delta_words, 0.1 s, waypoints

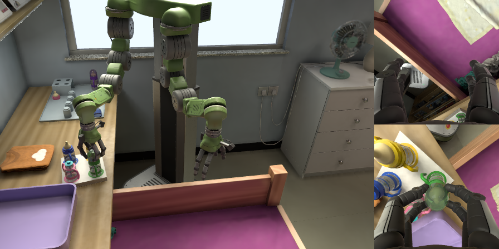R -391 853 1053, 0 100 -1, 89 0 -45, 28, tips 19 -21 145, 18 23 145, -18 22 145, -18 -22 145. L 115 784 928, 0 100 0, -58 0 -81, 126, tips 18 74 147, 18 -74 147, -18 -74 147, -18 74 147. Base. Camera 977, 2 54 84, 100 -3 0

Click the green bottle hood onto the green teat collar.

R left 2 up 9 near 2 tipaway 0 close 15t499522491i500465483m500465483r500534483 L left 1 down 1 near 2 tipaway 0 B500500500
